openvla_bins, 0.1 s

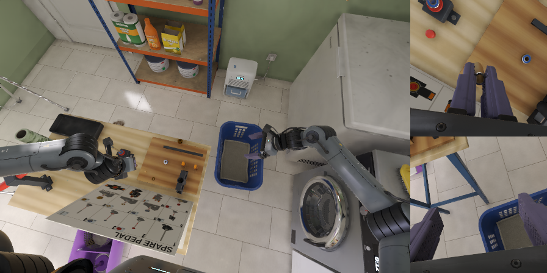R 210 46 787, -64 16 75, 30 -84 44, 94. L -305 113 695, -4 9 99, 99 -14 5, 13. Base. Camera 845, 0 -36 -93

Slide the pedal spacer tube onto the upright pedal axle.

128 128 128 128 128 128 255 115 116 123 128 126 121 24 128 128 128
